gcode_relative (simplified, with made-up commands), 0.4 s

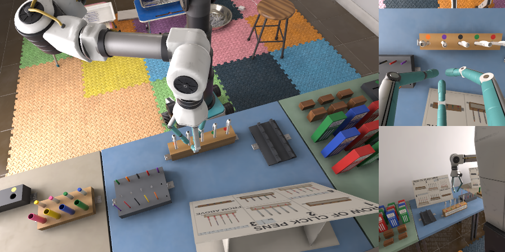R 513 -279 934, -1 -1 -100, 62 79 -2, 15, tips 0 -14 199, 12 7 200, -12 7 200. Camera 827 -406 1556, -50 20 -84, 43 90 -4

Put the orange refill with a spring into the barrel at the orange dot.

G91 G1 X32.3 Y-81.9 Z-5.6 A0.6 B-0.2 C0.0 S15.3
